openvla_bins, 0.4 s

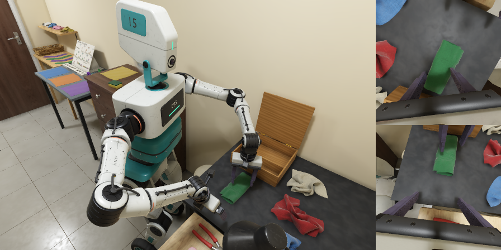R 101 360 925, 28 57 77, 74 39 -55, 128. L 267 279 1044, 0 82 57, -97 -13 19, 78. Base. Camera 883, 0 -82 -58

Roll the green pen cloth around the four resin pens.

128 128 128 128 128 128 255 127 127 129 128 174 160 162 128 128 128
